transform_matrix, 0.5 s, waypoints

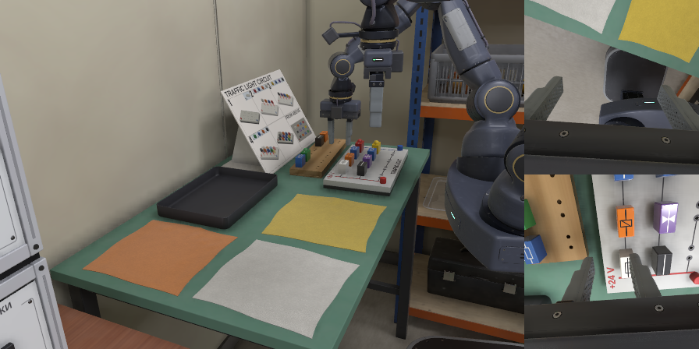R 457 -256 117, 0 0 -100, -98 21 0, 40. L 369 211 322, 0 0 -100, 0 -100 0, 110. Base. Camera 390 1112 550, 21 -91 -37, -98 -20 -4
right matrix: -0.211 -0.977 -0.003 0.457 -0.977 0.211 0.004 -0.256 -0.003 0.004 -1.000 0.117; gripper: 0.040
left matrix: 1.000 0.000 -0.002 0.369 0.000 -1.000 0.001 0.211 -0.002 -0.001 -1.000 0.322; gripper: 0.110
base: 0.000 0.000 0.000

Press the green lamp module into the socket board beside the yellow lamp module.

right matrix: -0.194 -0.981 0.003 0.566 -0.981 0.194 0.001 -0.333 -0.001 -0.002 -1.000 0.101
left matrix: 1.000 0.000 -0.001 0.369 0.000 -1.000 0.002 0.210 -0.001 -0.002 -1.000 0.322
